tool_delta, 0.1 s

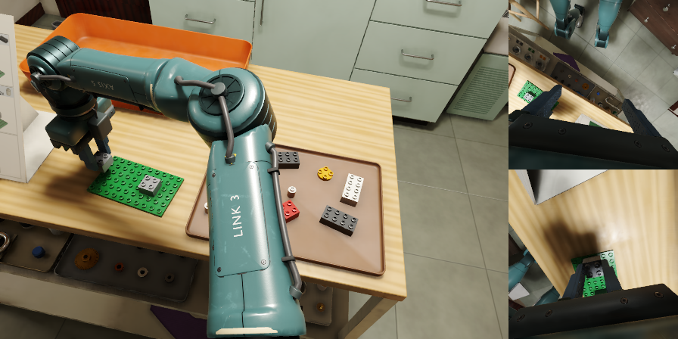R -261 534 449, 0 100 1, 33 -1 94, 30. L -368 372 208, 0 100 0, -98 0 -19, 110. Base. Camera 589, 5 78 63, 100 -7 0

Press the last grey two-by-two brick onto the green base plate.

R501501509500500500470 L500500500 B500500500
